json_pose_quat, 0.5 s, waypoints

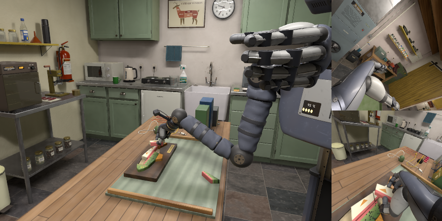R 294 -644 901, 35 -18 -92, -39 -92 3, 17, tips 17 24 107, 17 67 108, 7 45 64, -10 42 56, -22 41 51. L 572 78 1370, 77 -64 -1, -63 -77 12, 96, tips 15 12 123, 21 -106 124, 4 -106 125, -13 -107 122, -28 -104 102. Base. Camera 826 288 1358, -51 -82 -26, -85 53 1
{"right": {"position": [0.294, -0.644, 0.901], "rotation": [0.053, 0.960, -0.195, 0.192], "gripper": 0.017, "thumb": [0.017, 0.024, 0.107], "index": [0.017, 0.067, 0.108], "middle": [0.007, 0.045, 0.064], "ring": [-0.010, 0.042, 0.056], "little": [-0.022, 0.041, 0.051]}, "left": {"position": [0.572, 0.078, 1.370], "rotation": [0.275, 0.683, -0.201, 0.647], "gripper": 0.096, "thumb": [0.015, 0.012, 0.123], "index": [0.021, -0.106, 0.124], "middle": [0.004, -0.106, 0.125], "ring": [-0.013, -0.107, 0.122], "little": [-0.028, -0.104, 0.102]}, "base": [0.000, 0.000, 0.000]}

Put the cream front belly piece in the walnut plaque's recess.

{"right": {"position": [0.355, -0.622, 0.902], "rotation": [-0.008, 0.975, 0.100, 0.200], "gripper": 0.002, "thumb": [0.017, 0.026, 0.106], "index": [0.018, 0.061, 0.106], "ring": [-0.010, 0.043, 0.056], "little": [-0.021, 0.041, 0.052]}}
